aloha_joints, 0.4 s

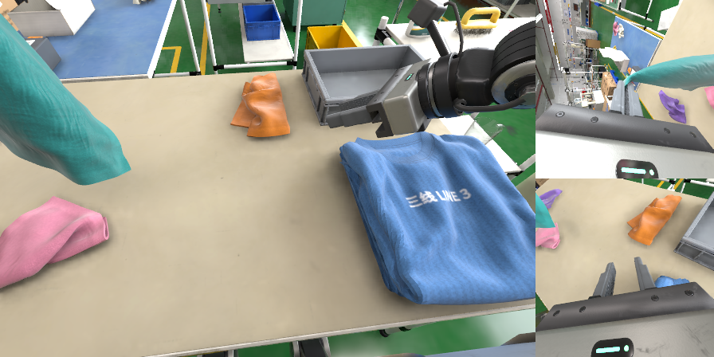R joints 86 77 -87 134 -104 40 17, 421 -156 189, 53 57 -63, 73 -69 -1, 34. L joints 12 130 40 108 -78 74 -41, 395 308 567, 88 18 -45, -45 -5 -89, 4. Torso joints 372. Base. Head -6 53. Camera 114 -7 437, 60 -6 -79, -10 -100 0
[0.214, 2.276, 0.694, 1.889, -1.370, 1.288, -0.710, 0.03, 1.497, 1.336, -1.516, 2.340, -1.818, 0.697, 0.300, 0.31, 0.372, 0.000, 0.000, 0.000, -0.099, 0.919]

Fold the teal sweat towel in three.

[0.088, 2.401, 0.798, 1.854, -1.292, 1.162, -0.663, 0.06, 1.499, 1.337, -1.514, 2.340, -1.813, 0.698, 0.297, 0.31, 0.372, 0.000, 0.000, 0.000, -0.101, 0.917]
